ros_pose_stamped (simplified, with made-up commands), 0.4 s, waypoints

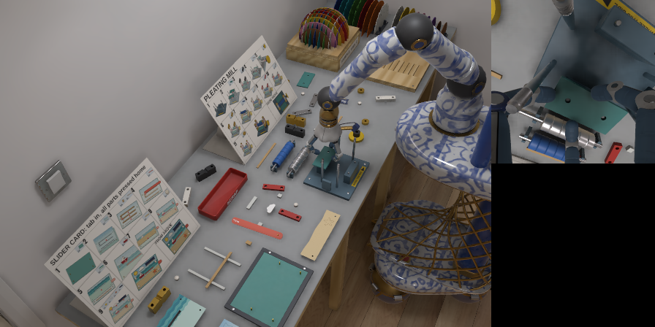R 400 251 65, 0 -3 -100, -1 100 -3, 50, tips 0 -32 138, 30 15 138, -30 15 138. Base. Camera -68 1325 1290, 42 -54 -73, -84 -53 -9
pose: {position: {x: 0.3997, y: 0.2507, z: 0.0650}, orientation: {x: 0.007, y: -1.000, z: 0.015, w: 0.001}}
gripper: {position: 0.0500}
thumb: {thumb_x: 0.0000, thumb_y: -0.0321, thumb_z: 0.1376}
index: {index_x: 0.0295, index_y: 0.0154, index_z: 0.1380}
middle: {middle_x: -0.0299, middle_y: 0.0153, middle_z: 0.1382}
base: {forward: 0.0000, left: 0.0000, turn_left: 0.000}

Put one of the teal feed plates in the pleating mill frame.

pose: {position: {x: 0.3998, y: 0.2508, z: 0.0627}, orientation: {x: 0.008, y: -1.000, z: 0.014, w: 0.001}}
gripper: {position: 0.0355}
thumb: {thumb_x: 0.0000, thumb_y: -0.0311, thumb_z: 0.1366}
index: {index_x: 0.0248, index_y: 0.0148, index_z: 0.1372}
middle: {middle_x: -0.0247, middle_y: 0.0139, middle_z: 0.1363}
base: {forward: 0.0000, left: -0.0001, turn_left: 0.000}
